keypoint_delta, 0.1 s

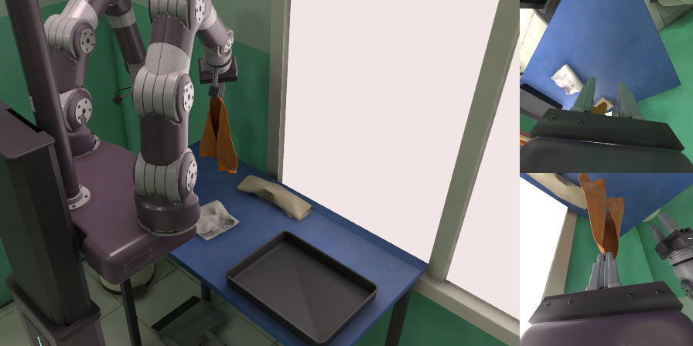R -102 663 1325, -3 86 51, -99 4 -13, 2. L -292 847 1403, 19 98 -10, 9 9 99, 39. Base. Camera 1041, 1 58 82, 100 -1 0

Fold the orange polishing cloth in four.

R502499499509503495500500501 L502501502509499497505498498 B500500500
